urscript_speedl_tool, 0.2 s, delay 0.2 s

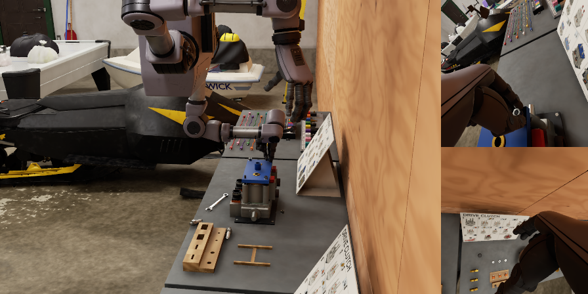R 145 301 1165, -35 89 30, 61 46 -65, 96, tips 15 -12 123, 26 105 124, 5 106 125, -16 106 122, -40 102 103. L 191 762 2002, 0 100 0, 26 0 -97, 9, tips 15 -31 125, 21 -55 127, 5 -54 126, -11 -40 66, -27 -38 59. Base. Camera 1753, -1 33 94, 100 2 0

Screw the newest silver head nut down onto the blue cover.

speedl(in_tool([0.000, 0.000, 0.000, 0.00, 0.00, 0.00]), a=5) # right
rq_move(0) # right
set_thumb([0.000, 0.000, 0.000]) # right
set_index([0.000, 0.000, 0.000]) # right
set_middle([0.000, 0.000, 0.000]) # right
set_ring([0.000, 0.000, 0.000]) # right
set_little([0.000, 0.000, 0.000]) # right
speedl(in_tool([0.001, 0.001, 0.000, 0.00, 0.02, 2.06]), a=5) # left
rq_move(255) # left
set_thumb([0.005, -0.039, -0.012]) # left
set_index([-0.005, 0.025, -0.010]) # left
set_middle([0.000, 0.025, -0.013]) # left
set_ring([0.000, 0.000, -0.010]) # left
set_little([0.000, 0.000, -0.010]) # left
set_base([0.000, 0.000, 0.00])
